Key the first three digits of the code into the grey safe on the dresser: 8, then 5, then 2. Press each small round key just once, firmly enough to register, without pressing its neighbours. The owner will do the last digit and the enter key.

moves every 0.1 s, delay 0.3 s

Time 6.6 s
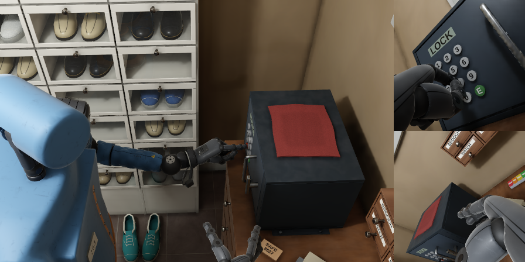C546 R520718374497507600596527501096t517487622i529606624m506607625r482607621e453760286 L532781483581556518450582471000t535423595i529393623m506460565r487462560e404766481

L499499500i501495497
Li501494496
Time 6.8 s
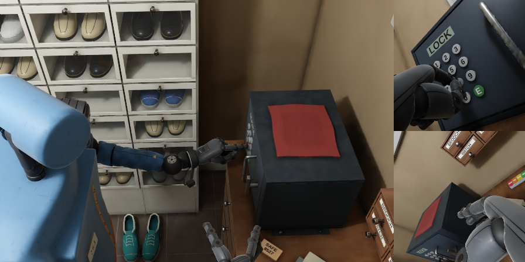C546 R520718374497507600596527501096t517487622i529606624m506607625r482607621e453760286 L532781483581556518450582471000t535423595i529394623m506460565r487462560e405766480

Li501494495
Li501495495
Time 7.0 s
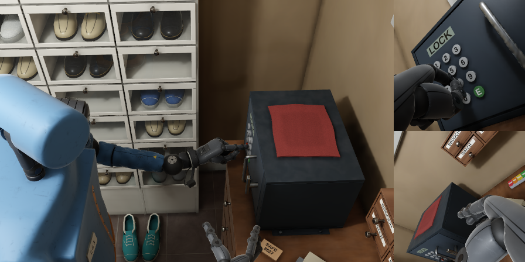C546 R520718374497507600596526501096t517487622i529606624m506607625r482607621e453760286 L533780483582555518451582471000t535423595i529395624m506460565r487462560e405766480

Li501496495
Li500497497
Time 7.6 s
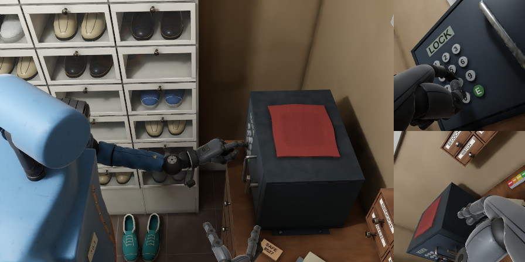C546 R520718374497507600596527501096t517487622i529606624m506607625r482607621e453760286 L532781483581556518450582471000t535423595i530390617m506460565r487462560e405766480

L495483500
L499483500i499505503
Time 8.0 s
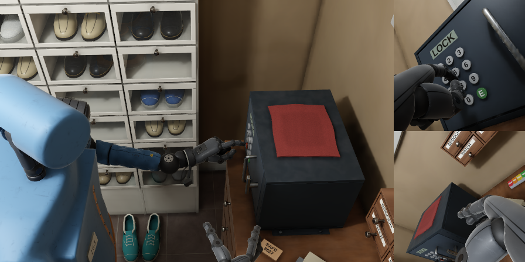C546 R520718374497507600596527501096t517487622i529606624m506607625r482607621e453760286 L529777483581556518450582471000t535423595i530388618m506460565r487462560e402764482

Li500499500
Li500498500
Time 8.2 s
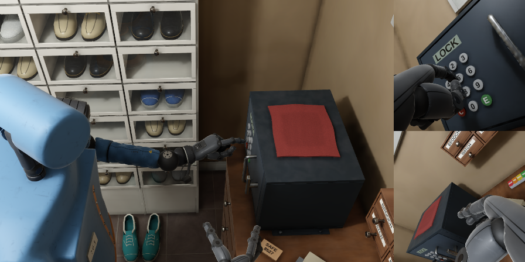C546 R520718374497507600596527501096t517487622i529606624m506607625r482607621e453760286 L529774483581556518450582471000t535423595i529391620m506460565r487462560e402764484

L499499500
L500499500
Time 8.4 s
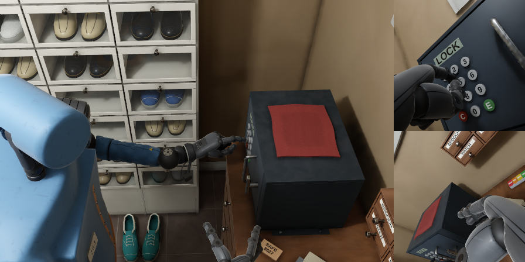C546 R520719374497507600596527501096t517487622i529606624m506607625r482607621e453760286 L530773483581556518450582471000t535423595i529391620m506460565r487462560e402763484

L503500501
L507500502
L508500501
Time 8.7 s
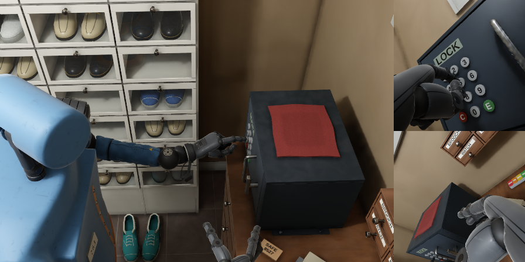C546 R520718374497507600596527501096t517487622i529606624m506607625r482607621e453760286 L530773483581556518450582471000t535423595i530390620m506460565r487462560e402764484

L506499500
L505499500
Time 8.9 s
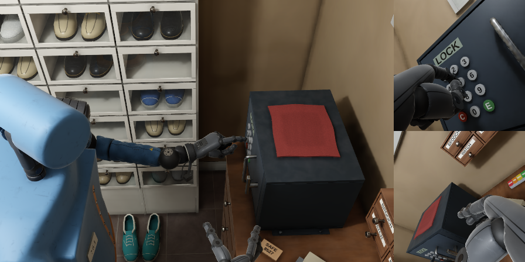C546 R520718374497507600596527501096t517487622i529606624m506607625r482607621e453760286 L531773483581556518450582471000t535423595i530390620m506460565r487462560e404764484

L503500500
L497500500e499496507
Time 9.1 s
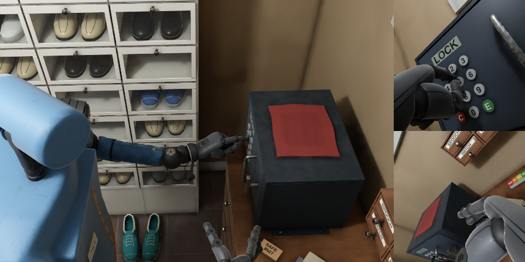C546 R520718374497507600596526501096t517487622i529606624m506607625r482607621e453760286 L532773483581555518450582471000t535423595i530390621m506460565r487462560e405764483

L492497500
L490489500
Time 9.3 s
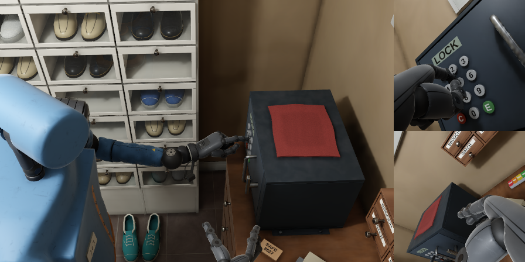C546 R520718374497507600596526501096t517487622i529606624m506607625r482607621e453760286 L532773483582555518451582471000t535423595i529391621m506460565r487462560e405765483

L491483499
L497481499
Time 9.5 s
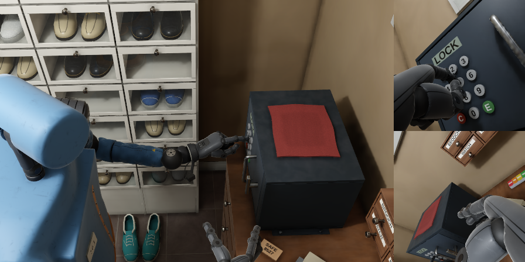C546 R520719374497507600596527501096t517487622i529606624m506607625r482607621e453760286 L532773483582555518451582471000t535423595i529390621m506460565r487462560e404764484

L502484500
L505490500
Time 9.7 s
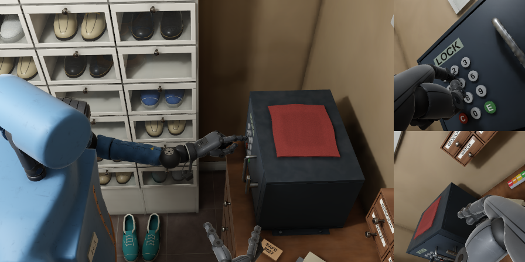C546 R520718374497507600596527501096t517487622i529606624m506607625r482607621e453760286 L530770483581556518450582471000t535423595i530390621m506460565r487462560e402762487

L506496500
L507498500
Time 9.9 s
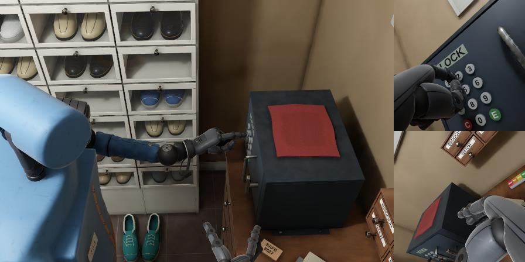C546 R520718374497507600596527501096t517487622i529606624m506607625r482607621e453760286 L530766483581556518450582471000t535423595i530390621m506460565r487462560e403761489

L506499500
L505499500
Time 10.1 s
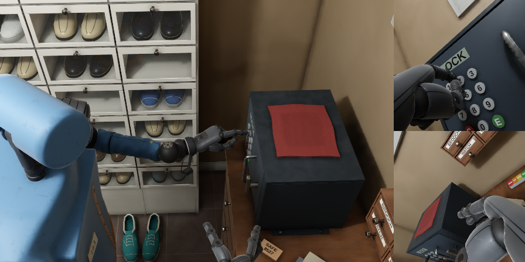C546 R520719374497507600596527501096t517487622i529606624m506607625r482607621e453760286 L531765483581556518450582471000t535423595i530390621m506460565r487462560e405761489

L502500500
L495500500e496496505
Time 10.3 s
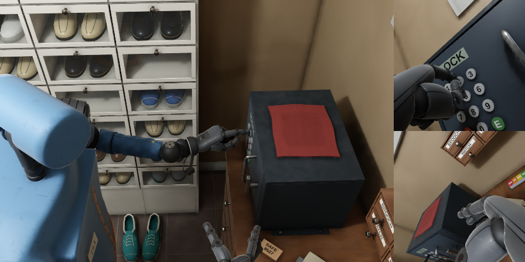C546 R520718374497507600596526501096t517487622i529606624m506607625r482607621e453760286 L532765483581556518450582471000t535423595i529391621m506460565r487462560e406761489

L485500499e487493506
L473498499e477492505
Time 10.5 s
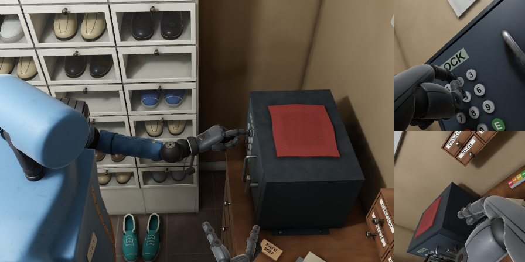C546 R519718374497507600596526501096t517487622i529606624m506607625r482607621e453760286 L532765483582555518451582471000t535423595i529392621m506460565r487462560e406762488

L466497499e469492502
L465496498e468491500
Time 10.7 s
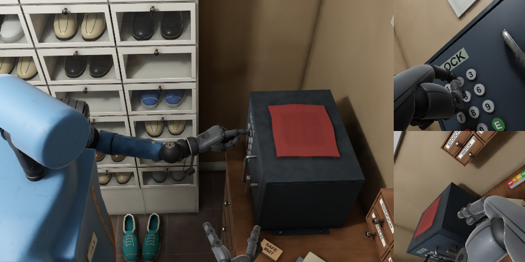C546 R520719374497507600596527501096t517487622i529606624m506607625r482607621e453759286 L531765483581555518450582472000t535423595i530390621m506460565r487462560e403760489

L468496498e470491498
L475497499e476493497
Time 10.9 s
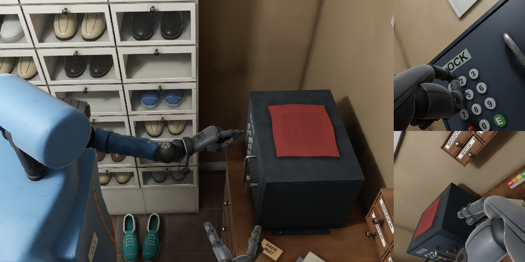C546 R520719374497507600596527501096t517487622i529606624m506607625r482607621e453760286 L525765483581556518450582471000t535423595i530390621m506460565r487462560e396759490

L483498499e484495498
L492498499
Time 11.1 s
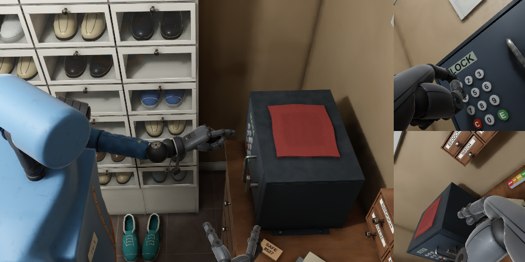C546 R520718374497507600596526501096t517487622i529606624m506607625r482607621e453759286 L517764483581556518450582471000t535423595i530390621m506460565r487462560e389756489

L497499500
L499499500
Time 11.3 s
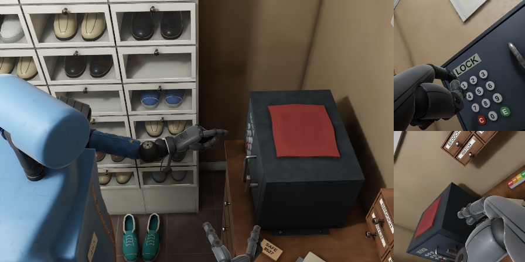C546 R520718374497507600596527501096t517487622i529606624m506607625r482607621e453760286 L512764482581556518450582471000t535423595i530390621m506460565r487462560e385755489

hold
hold
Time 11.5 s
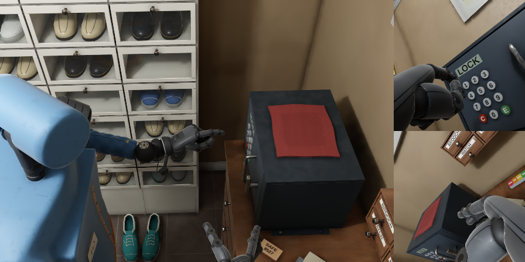C546 R520719374497507600596527501096t517487622i529606624m506607625r482607621e453760286 L511764482581556518450582471000t535423595i530390621m506460565r487462560e385755489

Lt500510511i500501501m500501507r500501502
Lt496531525i500502502m500497530r501504516
Lt489567529i499505503m500472552r500483550
Lt486576516i500504502m500440549r497450558
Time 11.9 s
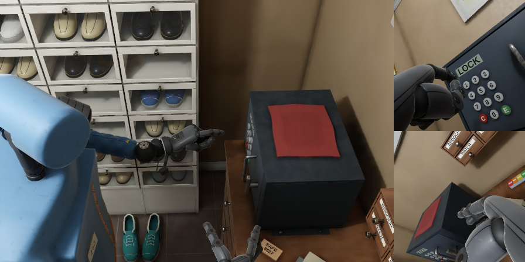C546 R520718374497507600596527501096t517487622i529606624m506607625r482607621e453760286 L511764483581556518450582471000t535423595i530390621m506460565r487462560e385755489

Lt487551504r495434539
Lt491529496m500467506r495448511
